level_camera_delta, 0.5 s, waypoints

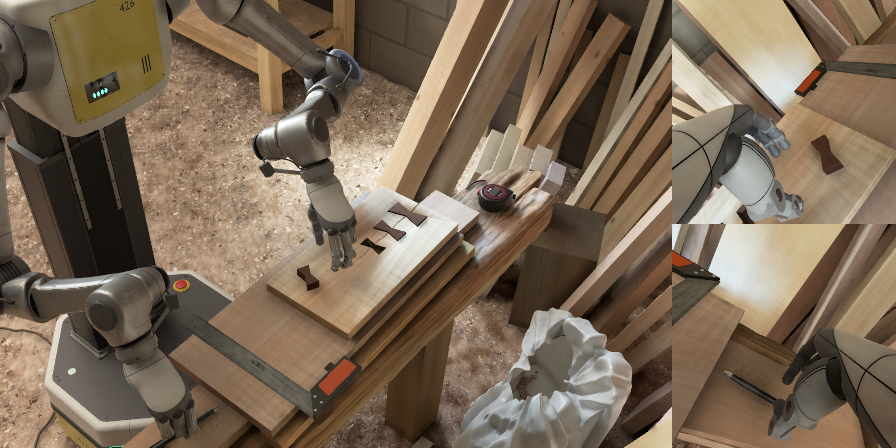R -250 1088 695, 0 100 0, 61 0 -79, 11, tips 17 32 122, 18 70 124, 7 47 80, -11 43 71. L -6 1028 1038, 0 100 0, -54 0 84, 58, tips 13 -14 134, 26 -88 135, 7 -88 136, -11 -44 72. Base. Camera 1893, 1 68 74, 100 -1 0

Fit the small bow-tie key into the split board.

R500500500500500500499t500501499i500500500m500500500r500500500 L459500466499512500501t500500500i500500500m500501500r500500500 B500500500
